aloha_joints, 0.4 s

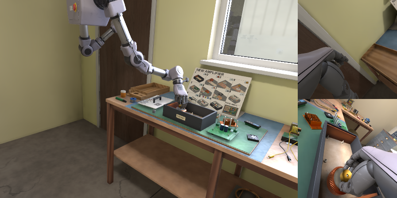R joints 20 1 52 -34 -86 115, 462 -385 77, 0 1 -100, -32 -95 -1, 31, tips 15 23 124, 22 69 125, 5 69 125, -12 43 56, -28 40 51. L joints 3 19 133 16 -97 13, 440 320 353, 0 0 -100, -100 0 0, 96, tips 15 12 123, 26 -105 124, 5 -106 125, -16 -106 122, -40 -102 103. Torso joints 656. Base. Camera -432 -1283 536, 55 77 -32, 83 -56 7
[0.048, 0.328, 2.313, 0.271, -1.689, 0.222, 1.00, 0.015, 0.012, 0.123, 0.026, -0.105, 0.124, 0.005, -0.106, 0.125, -0.016, -0.106, 0.122, -0.040, -0.102, 0.103, 0.347, 0.015, 0.910, -0.591, -1.499, 2.002, 0.32, 0.015, 0.023, 0.124, 0.022, 0.069, 0.125, 0.005, 0.069, 0.125, -0.012, 0.043, 0.056, -0.028, 0.040, 0.051, 0.656, 0.000, 0.000, 0.000]

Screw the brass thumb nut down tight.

[0.048, 0.327, 2.313, 0.270, -1.689, 0.221, 1.00, 0.015, 0.012, 0.123, 0.026, -0.105, 0.124, 0.005, -0.106, 0.125, -0.016, -0.106, 0.122, -0.040, -0.102, 0.103, 0.060, 0.069, 1.285, -0.542, -1.039, 1.224, 0.33, 0.015, 0.023, 0.124, 0.022, 0.070, 0.125, 0.005, 0.070, 0.125, -0.012, 0.040, 0.063, -0.028, 0.039, 0.056, 0.656, 0.000, 0.000, 0.000]
